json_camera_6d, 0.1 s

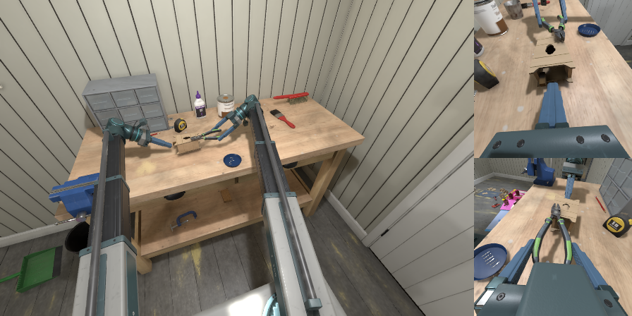R -104 -123 996, -76 64 8, -45 -62 65, 75. L -338 -63 963, 75 27 61, 32 65 -69, 0. Camera 1544, 0 -73 -69
{"right": {"position": [-0.104, -0.123, 0.996], "rotation": [-0.464, -0.459, -0.758, -0.448, -0.616, 0.648], "gripper": 0.075}, "left": {"position": [-0.338, -0.063, 0.963], "rotation": [0.579, -0.709, -0.402, 0.321, 0.651, -0.688], "gripper": 0.000}}

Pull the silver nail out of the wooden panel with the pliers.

{"right": {"position": [-0.104, -0.123, 0.996], "rotation": [-0.456, -0.463, -0.760, -0.448, -0.618, 0.646], "gripper": 0.066}, "left": {"position": [-0.338, -0.063, 0.963], "rotation": [0.579, -0.709, -0.402, 0.321, 0.651, -0.687], "gripper": 0.000}}
